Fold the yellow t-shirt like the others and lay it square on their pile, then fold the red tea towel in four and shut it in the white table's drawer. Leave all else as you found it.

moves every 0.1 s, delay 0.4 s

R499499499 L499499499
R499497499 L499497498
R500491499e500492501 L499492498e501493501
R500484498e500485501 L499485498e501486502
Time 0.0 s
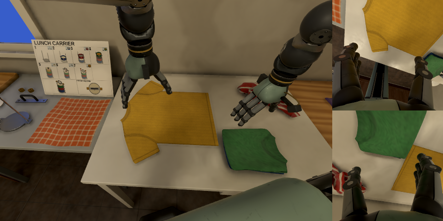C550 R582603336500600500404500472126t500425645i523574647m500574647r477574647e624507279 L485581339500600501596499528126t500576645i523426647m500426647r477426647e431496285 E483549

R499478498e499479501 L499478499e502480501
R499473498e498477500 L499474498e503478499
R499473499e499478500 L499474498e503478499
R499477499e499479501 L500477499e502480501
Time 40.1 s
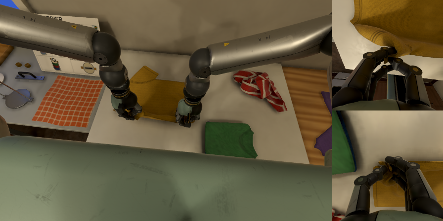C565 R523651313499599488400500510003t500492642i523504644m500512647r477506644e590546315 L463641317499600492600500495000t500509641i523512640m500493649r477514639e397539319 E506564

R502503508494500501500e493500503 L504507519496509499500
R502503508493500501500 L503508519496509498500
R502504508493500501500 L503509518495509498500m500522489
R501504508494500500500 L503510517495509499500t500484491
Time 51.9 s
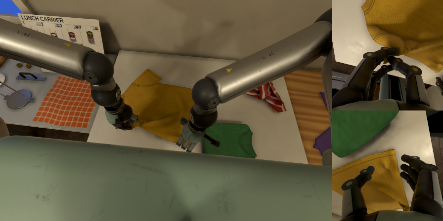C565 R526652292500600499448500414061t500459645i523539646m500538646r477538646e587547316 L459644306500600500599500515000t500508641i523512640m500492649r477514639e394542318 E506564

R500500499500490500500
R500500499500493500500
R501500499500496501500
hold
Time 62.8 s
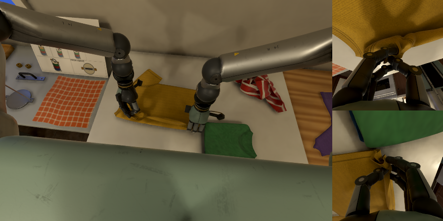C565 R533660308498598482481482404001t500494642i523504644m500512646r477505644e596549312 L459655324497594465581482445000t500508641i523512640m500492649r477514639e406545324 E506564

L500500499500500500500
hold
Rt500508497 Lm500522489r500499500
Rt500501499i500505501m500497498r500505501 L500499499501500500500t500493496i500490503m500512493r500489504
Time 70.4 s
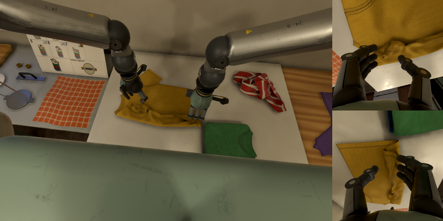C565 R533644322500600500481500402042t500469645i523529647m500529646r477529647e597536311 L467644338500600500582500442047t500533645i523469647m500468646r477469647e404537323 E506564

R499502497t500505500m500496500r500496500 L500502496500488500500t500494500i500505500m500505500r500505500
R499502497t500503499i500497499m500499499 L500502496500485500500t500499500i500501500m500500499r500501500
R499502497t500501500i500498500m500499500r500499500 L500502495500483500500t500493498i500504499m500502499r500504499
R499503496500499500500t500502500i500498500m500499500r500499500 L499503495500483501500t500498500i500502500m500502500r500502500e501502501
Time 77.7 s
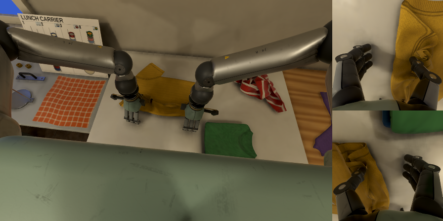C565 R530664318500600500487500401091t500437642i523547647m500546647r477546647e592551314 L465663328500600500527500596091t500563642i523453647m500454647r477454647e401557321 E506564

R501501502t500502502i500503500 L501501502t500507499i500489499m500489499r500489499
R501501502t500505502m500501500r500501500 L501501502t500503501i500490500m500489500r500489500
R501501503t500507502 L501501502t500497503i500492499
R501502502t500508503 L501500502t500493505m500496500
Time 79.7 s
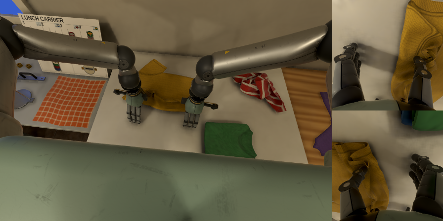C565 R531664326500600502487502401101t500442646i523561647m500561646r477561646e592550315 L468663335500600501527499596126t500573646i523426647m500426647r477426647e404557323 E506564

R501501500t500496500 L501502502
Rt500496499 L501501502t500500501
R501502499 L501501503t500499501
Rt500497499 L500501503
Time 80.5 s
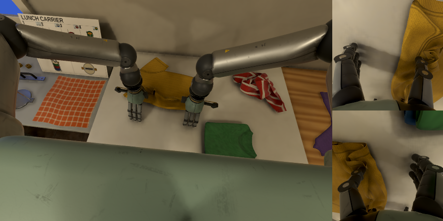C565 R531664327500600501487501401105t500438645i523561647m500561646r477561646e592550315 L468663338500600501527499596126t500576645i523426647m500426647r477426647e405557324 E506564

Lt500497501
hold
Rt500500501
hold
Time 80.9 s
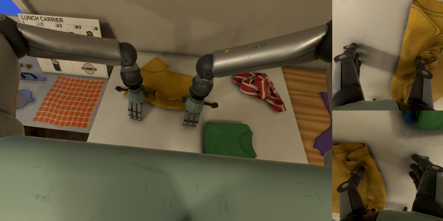C565 R531664327500600501487501401107t500436645i523561647m500561646r477561646e592550315 L469663339500600501527499596126t500576645i523426647m500426647r477426647e405557324 E506564

Rt500501500
R500501498t500501500 L499501497
R500501496 L498501495
R499501494 L497501492
R498501493t500502500 L496501489
R498501491 L495501486
R497500489t500504501 L494501484
R497501488 L494501483t500496502
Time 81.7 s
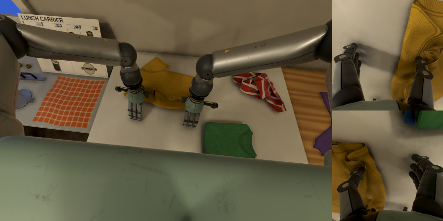C565 R531664326500600501487501401107t500436645i523561647m500561646r477561646e592550314 L468663338500600501527499596126t500576645i523426647m500426647r477426647e405557323 E506564

R497501488t500504501 L493501483
R497501489 L493501483
R497501488t500504501 L494501483
R497501488 L494501483
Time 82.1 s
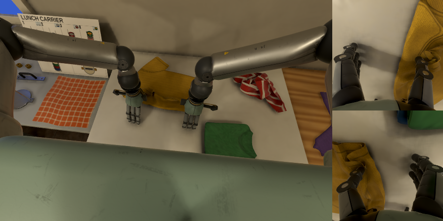C565 R530664323500600501487501401107t500436644i523561647m500561646r477561646e591551314 L467663333500600501527499596126t500576644i523426647m500426647r477426647e402557322 E506564

R497501489t500504501 L493501483t500495502
R497501488 L493501483
R497501488 L493501482
R497501488t500505501 L494501482
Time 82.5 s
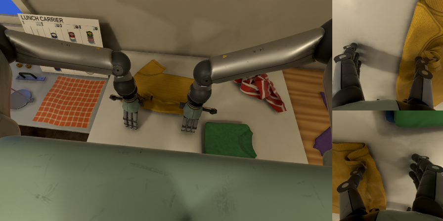C565 R528664319500600501487501401106t500436645i523561647m500561646r477561646e591552315 L464663327500600501527499596126t500576645i523426647m500426647r477426647e399558320 E506564

R497501488 L494501483
R497501489 L494501483
R497501489 L494501483
R497501489 L494501483
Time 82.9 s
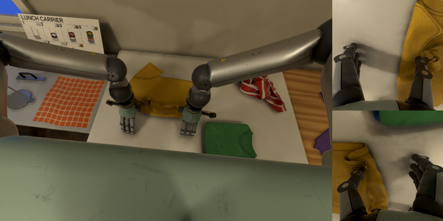C565 R527664315500600501487501401106t500437645i523561647m500561646r477561646e590552315 L461663321500600501527499596126t500576645i523426647m500426647r477426647e396559318 E506564

R498501490 L495501486
R498501491 L496501488
R499501493 L497501490
R499501494 L498501493t500495502
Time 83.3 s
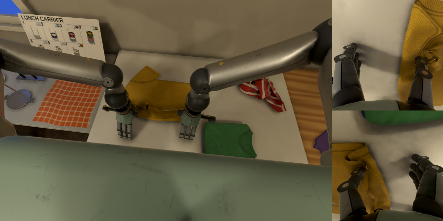C565 R526664311500600501487501401105t500438645i523561647m500561646r477561646e589553315 L459664314500600501527499596126t500576645i523426647m500426647r477426647e393560316 E506564

Rt500503501 L498501495
hold
hold
hold
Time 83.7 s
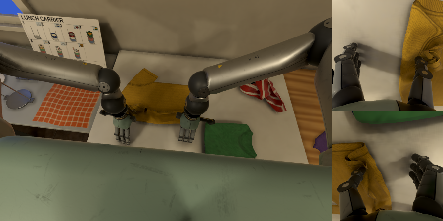C565 R525664308500600502487502401105t500438645i523561647m500561646r477561646e588554316 L457664310500600501527499596126t500576645i523426647m500426647r477426647e391560315 E506564

hold
R500498498t500504500i500497500m500496500r500496500 L500498498t500495501i500504500m500504500r500503500
R500495498498500499500t500507500i500493500m500492500r500492500 L500494498t500493500i500507500m500507500r500507500
R501491498t500510500i500490500m500490500r500490500 L500489498t500490500i500509500m500509500r500509500
R500487499499500500500t500510500i500489500m500489500r500489500 L500484499499500500500t500490499i500510499m500510499r500510499
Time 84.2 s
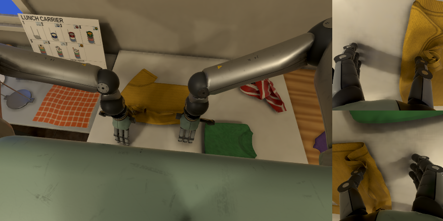C565 R525664308500600502487501401105t500438645i523561647m500561646r477561646e588554316 L457664309500600501527499596126t500576645i523426647m500426647r477426647e391560315 E506564

R501485499i500489500m500489500r500489500 L501482500t500491499i500510499m500510499r500510499
R501485499499500500500t500506500i500489500m500489500r500489500 L501483500t500493500i500510500m500510500r500510500
R500486500t500506500i500489500m500489500r500489500 L501486502t500494500i500510500m500510500r500510500
R500487501t500507500i500489500m500488500r500488500 L502488503t500494500i500511500m500511500r500511500
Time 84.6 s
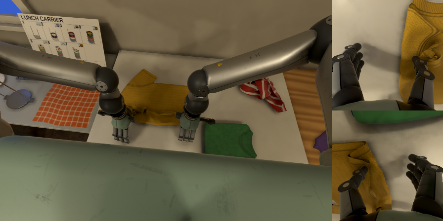C565 R525661307501600500487500401089t500445645i523553647m500552646r477552646e587553316 L457660308500600500527500596115t500567646i523435647m500435647r477435647e391559314 E506564

R501488503t500508500i500488500m500488500r500488500 L503489508t500493500i500511500m500512500r500511500
R502489506t500509500i500488500m500488500r500488500 L505490512t500492499i500511500m500512500r500511500e506484506
R503491510t500509500i500488500m500488500r500488500 L506492515t500491499i500511500m500511500r500512500e509480508
R503492513t500510500i500488500m500488500r500488500 L506493518t500491500i500512500m500511500r500512500
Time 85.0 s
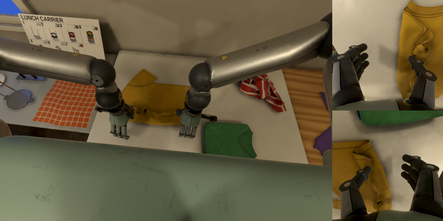C565 R524655308500600499487499401069t500452645i523540647m500539646r477539646e589549316 L457654309500600499527501596093t500559645i523448647m500448647r477448647e390555314 E506564

R503493514t500511500i500488500m500489500r500489500 L506494520t500490500i500512500m500511500r500512500
R502494513t500512500i500495500m500495500r500495500 L505496518t500490500i500512500m500512500r500512500
R501495510t500513500i500495500m500495500r500495500 L504498513t500490500i500512500m500512500r500512500
R501497506t500513500i500496500 L503499509500500500500t500490500i500512500m500512500r500512500
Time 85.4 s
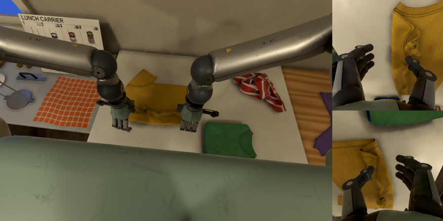C565 R525651311501600499487499401045t500461645i523526647m500524647r477524646e590545315 L459650315500600499527501596071t500550645i523461647m500462647r477462647e392549316 E506564

R501499502t500504500i500499500m500499500r500499500 L502499504t500489500i500511500m500512500r500511500
Rt500505498i500496499m500497499r500497499 Lt500488500i500505500m500505500r500505500
Rt500502500i500499500m500499500r500499500 Lt500488500i500505500m500505500r500505500
Rt500503500m500501500r500501500 Lt500488500
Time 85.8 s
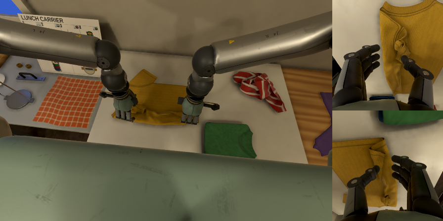C565 R526649317501600498487499401024t500475645i523517647m500516647r477516647e591543314 L461649322500600499527501596046t500539645i523476647m500476647r477476647e394547318 E506564

Rt500506498i500498499m500498499r500498499 Lt500488500i500502500m500502500r500502500
Rt500511496i500494498m500494498r500494498 Lt500493498i500505499m500505499r500504499
Rt500501500i500501500m500500501r500500501 Lt500499500i500501500m500501500r500500499
R500500500t500500501i500501500m500501500r500501500 L501500499501500500500t500498500i500499500m500499500
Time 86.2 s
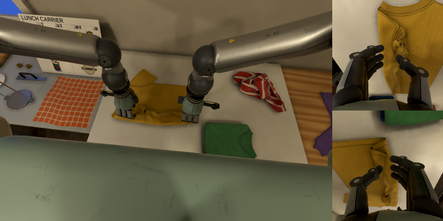C565 R526649317501600499487499401016t500480645i523514647m500514646r477514646e591543315 L461649323500600499527501596025t500527645i523484647m500484647r477484647e395547318 E506564

R500501500502501500500t500497502i500503501m500503501r500503501 L501501499502500499500t500495498i500501499m500501499r500501499
R499504500504503500500 L500504498504499499500t500500501i500499500m500499500r500499501
R497507501505504499500 L499508498506498499500t500501500r500498501
R497510501506505499500 L499510498508498498500t500496499i500502500m500502500r500501500
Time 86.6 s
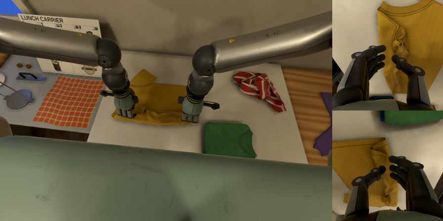C565 R526649317501600499487499401008t500486643i523512646m500512646r477512646e591543314 L461649323500600499527501596014t500519644i523487646m500487646r477487646e395547318 E506564

R498511501507506499500 L500510498508498498500t500499500i500498500m500498500r500499500
R499512500507506499500e490506504 L500511497508498498500i500499500m500499500r500500501
R500513499507505499500 L501513498508498498500r500499500
R500514499505503499500 L500514498506499499500
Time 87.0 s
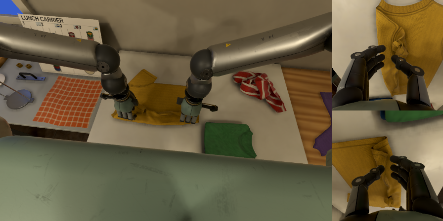C565 R525651318501600505482505402012t500484645i523514646m500514646r477514646e589544315 L461652323501600506525494597014t500518645i523486646m500486646r477485647e393549317 E506564

R500516499502502499500 L501515499503499499500
R500513499501501500500 L501513499e501507500
R501510499 L500509499e502502501
L501504499e501501501
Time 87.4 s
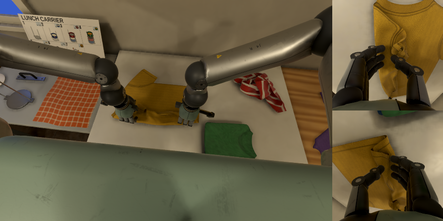C565 R525657319503599514475515404012t500484645i523514646m500514646r477514646e585548317 L461657323504598518522482596013t500516644i523486646m500486646r477485647e392554316 E506564

R501501498 Le500502500
hold
hold
hold
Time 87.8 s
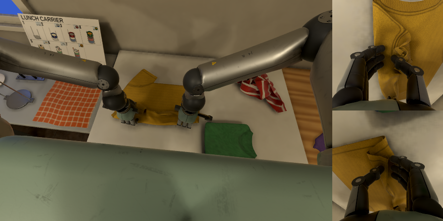C565 R524662319504599516474516405012t500484645i523514646m500514646r477514646e584552317 L461662323504598519521480596013t500516644i523486646m500486646r477485646e392557316 E506564

hold
R500500500
R500501500 L500501499
R501502499
R501502499 L501501499
L501501499
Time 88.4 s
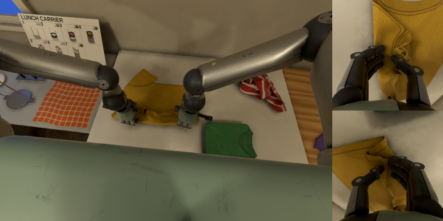C565 R525662319504599516474516405012t500484645i523514646m500514646r477514646e584552317 L461662323504598519521480596013t500516644i523486646m500486646r477485646e392557316 E506564

R500502500 Lr500500501
Li500499501m500499501
L501501500
Ri500501501m500501501r500501501
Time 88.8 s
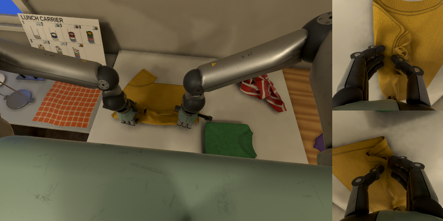C565 R524663319504599516474516405012t500484645i523514646m500514646r477514646e584553317 L461662323504598519521480596013t500516644i523486646m500486646r477485646e392557316 E506564

Rm500502501
R501502500 L500502499m500498501
Ri500502500 Lt500500501i500498501
Rr500502500
R501501500 L501501500
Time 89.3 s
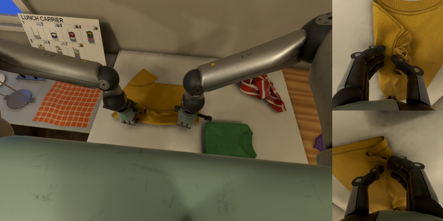C565 R524663319504599516474516405012t500484645i523514647m500514646r477514647e584553317 L461663324504598519521480596013t500516644i523486646m500486646r477486647e392557316 E506564

Ri500502501m500502501 Lr500498501
Lm500497501
Rm500502501r500501501 Li500497501
hold
Rt500499500i500502501m500503501r500502501 Lr500498500
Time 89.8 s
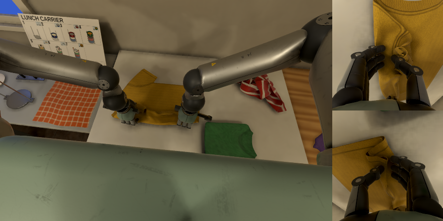C565 R524663320504599516474516405013t500484645i523515646m500514646r477515646e584553317 L461663324504598519521481596013t500516645i523486647m500486647r477486647e392557316 E506564

R501502500500501499500t500495501i500506501m500507501r500507501 L501502500499500501500t500503500i500494501m500494501r500494500
R502502502498501499500t500492500i500511500m500512500r500511500 L501502501497500501500t500508499i500489500m500489500r500490500
R502502502497500500500t500489500i500516500m500517500r500516500 L501501503497500501500t500513499i500484500m500484500r500485500
R502501502498500501500t500487500i500519500m500520500r500519500 L501501503497500501500t500517499i500481500m500480500r500482500
R501501502498500501500t500486500i500521500m500522500r500522500 L501501502497500501500t500519499i500479500m500479500r500480500
R501502502498500500500t500487500i500521499m500522499r500522499 L501502501t500516499i500478499m500478499r500479499
R501502501498500500500t500489499i500520498m500521498r500520498 L501502501498500500500t500510501i500478499m500478499r500479499
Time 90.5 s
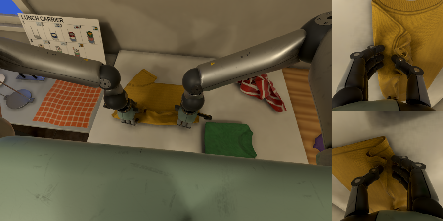C565 R525663320505599514473515405019t500480645i523518646m500518646r477518646e584553317 L461663324504598517521483596017t500518645i523483646m500483646r477483646e393557317 E506564

R502502501t500493500m500516499r500515499 L500501502498500500500t500505501i500482499m500482499r500482499
R502501502499500500500i500508499 L500501503499500501500t500502501
R502501502i500502501m500503501r500503501 L501502502499500501500t500496500i500499501m500499501r500499501
R502501502500500500500i500498501m500499501r500498501 L501501502t500487499i500511502m500511502r500512502
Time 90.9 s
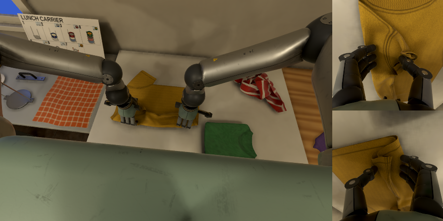C565 R525663322504599511473511404055t500466645i523539646m500539645r477539646e585553317 L461662326503599513522487597056t500537644i523463646m500464645r477464645e394556317 E506564

R501501502500500500500t500499500i500494502m500495502r500495502 L501501502500500500500t500477495i500519501m500519501r500519501
R501502503500500500500i500492502m500493502r500492502 L501501503500500500500t500473493i500521500m500521500r500521500
R502502503i500491501m500491501r500491501 L501501504t500481495i500517499m500516499r500516499
R503502504500500500500i500491501m500491501r500490501 L501501504500500500500t500492499i500511499m500511499r500511499
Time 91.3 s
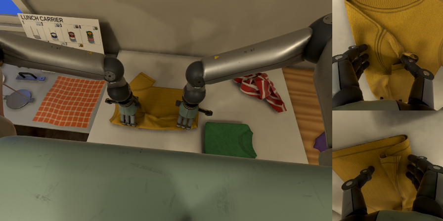C565 R525663323503600508473509404075t500460645i523552645m500553645r477553645e586552316 L462662327502600510522490597075t500541645i523448645m500448645r477448645e395556318 E506564

R502502504i500492500m500491501r500491500 L501501504t500499502i500507500
R502501503i500493500m500493501r500492500 L501500503500500500500t500503503m500503500r500504500
R502501503500500500500m500494500r500493500 L502500503t500504503i500502501m500501501r500502501
L502500502500500500500t500504502
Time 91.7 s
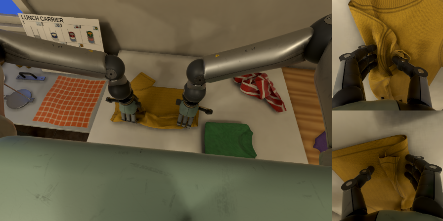C565 R526663324503600507473507404070t500459645i523546646m500548646r477548646e587552316 L462663328501600508522492597029t500516640i523469646m500469646r477469646e396556319 E506564

Lt500503502r500500501
hold
Rr500499500 Lt500502501
Ri500500501m500500501r500500501 Lt500502501
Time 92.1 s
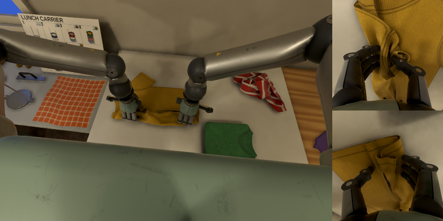C565 R526663325502600506473506404063t500459645i523539647m500539647r477539646e587552316 L462663330501600508522492597024t500517642i523475646m500475645r477475645e397556319 E506564

Ri500501500 Lm500500501
R501499500m500501500r500501500 L500499500499500500500t500502501
R501496500 L500496500
R501490500499500500500i500501500m500501500r500501500 L501490500498500500500
R500483499498500501500i500501500m500501500r500501500 L501485499497500501500
R500479498498500501500m500501500 L500481498496500501500
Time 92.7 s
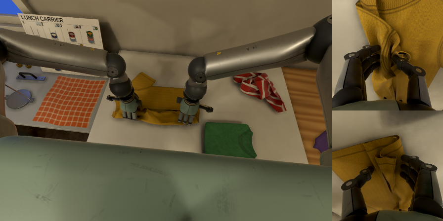C565 R526663326502600505473506404061t500459645i523538647m500538647r477538647e588552316 L462663330501600507522493597026t500519644i523475646m500475646r477475646e397556319 E506564

R501479498498500501500i500501500r500501500 L500480499496500501500
R502479499498500503500 L499480499497500499500t500506500
R504481498499500504500 L498481499498500497500t500509500i500496500m500497500r500497500
R507481496500500505500 L496482499499500495500t500512500i500493500m500493500r500493500
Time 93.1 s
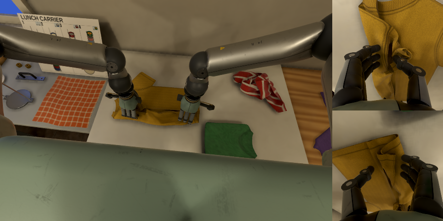C565 R526658325501600503473504404062t500459645i523539647m500539647r477539647e589550315 L462658329501600503522497598028t500521645i523476646m500475647r477475646e397553319 E506564

R510481494501500506500 L494481499500500494500t500512500i500490500m500490500r500490500
R512482494501500506500 L492482498500500494500t500512500i500489500m500489500r500489500
R513484493501500505500e525491485 L491484498499500495500t500510500i500491500m500491500r500491500
R512488494500500504500 L492487500499500496500
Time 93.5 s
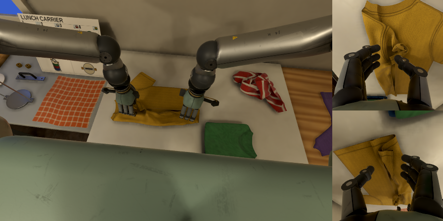C565 R527649325497600501473501404063t500459645i523539647m500539647r477539647e594545313 L461650329504600499522500598035t500526645i523474646m500474647r477474646e394549317 E506564

R508492496500500503500 L494491499500500497500
R505496498 L497496499
hold
hold
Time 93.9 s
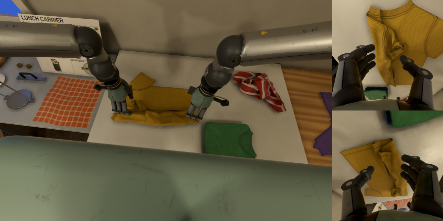C565 R532643323489599503473500404063t500459645i523539647m500539647r477539647e605542307 L458643330512599499522499598059t500539645i523462646m500462647r477462646e384547310 E506564

hold
R499501499501500499500 L501501500500501501500
R497504499502501498500 L502503502
R493508500503501497500 L503505506500502502500
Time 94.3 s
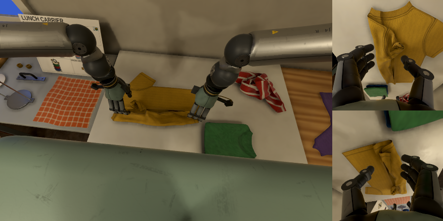C565 R534642322487599503473499404063t500459645i523539647m500539647r477539647e610541304 L456642330514599499522498598063t500541645i523461646m500461647r477461646e381546307 E506564

R491511501504502496500 L503507508500502504500
R490512501504502495500 L504509509501502504500
R490513500505502494500 L505509509501502504500
R491513500505502494500 L505508509501502504500
